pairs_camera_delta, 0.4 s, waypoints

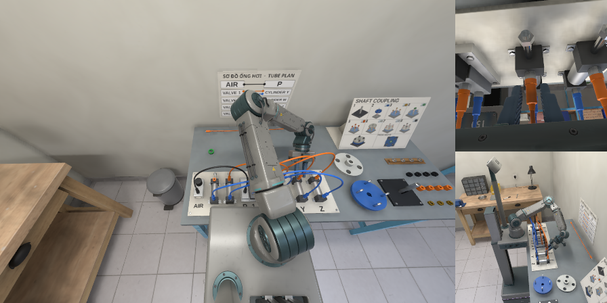R 359 116 751, 0 99 16, 100 -1 2, 24. Base. Head 0 54. Camera 760, 0 -58 -81

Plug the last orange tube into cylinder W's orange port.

position x=+0 y=-23 z=+5 rotation rx=+0.4 ry=+0.6 rz=-0.2 | base forward=+0 left=+0 turn_left=+0.0 | head pan=-0.1 tilt=-0.7
